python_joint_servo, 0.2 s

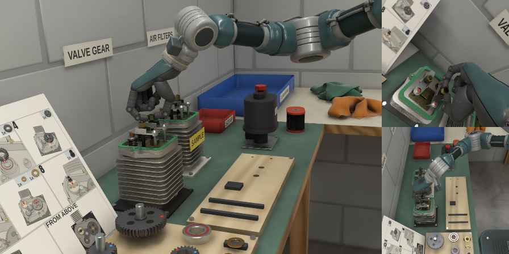R joints 65 35 -67 98 43 -75 50, 617 -57 994, 0 1 -100, 99 15 0, 0, tips 12 36 106, 24 56 108, 7 45 72, -10 41 64, -22 40 58. Torso joints 755. Base. Camera 175 746 1240, 38 -88 -28, -92 -39 -5
arm.servo_j([1.133, 0.602, -1.169, 1.708, 0.746, -1.317, 0.867])
arm.gripper.move(0.000)
arm.move_thumb(0.012, 0.036, 0.106)
arm.move_index(0.024, 0.056, 0.108)
arm.move_middle(0.007, 0.045, 0.072)
arm.move_ring(-0.010, 0.041, 0.064)
arm.move_little(-0.022, 0.040, 0.058)
torso.move(0.755)
base.move(0.000, 0.000, 0.000)

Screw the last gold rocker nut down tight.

arm.servo_j([1.132, 0.602, -1.170, 1.711, 0.745, -1.317, 0.869])
arm.move_thumb(0.018, 0.040, 0.104)
arm.move_index(0.020, 0.052, 0.105)
